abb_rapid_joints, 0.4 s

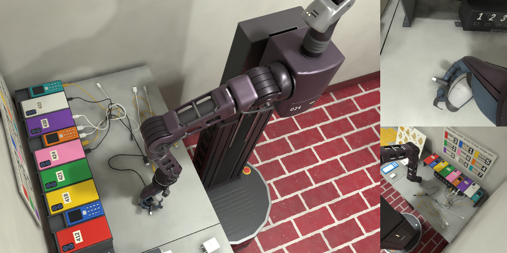R joints -14 74 -76 94 -13 -47 -130, 108 -473 5, 52 5 -85, -47 -81 -33, 11, tips 14 23 90, 15 56 91, 6 36 63, -8 34 56, -18 33 50. Torso joints 840. Base. Camera 575 -745 1450, -43 32 -84, 43 90 12
MoveAbsJ [-13.8,74.1,-75.8,93.7,-12.8,-46.7,-130.4], vmax, fine, tool0;
g_MoveTo 10.6;
Set_thumb [14.0,22.9,90.4];
Set_index [14.7,55.9,91.2];
Set_middle [5.5,36.2,62.8];
Set_ring [-8.3,33.6,55.7];
Set_little [-17.9,32.8,50.1];
Set_torso [839.7];
Set_base [0.0,0.0,0.0];

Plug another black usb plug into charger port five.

MoveAbsJ [-20.6,76.7,-72.3,88.9,-33.7,-32.5,-107.0], vmax, fine, tool0;
g_MoveTo 0.0;
Set_thumb [15.9,40.2,83.4];
Set_index [17.3,40.1,84.5];
Set_middle [5.6,36.1,59.2];
Set_ring [-8.3,33.6,53.7];
Set_little [-17.9,32.8,48.1];
Set_base [-0.2,-0.1,0.0];
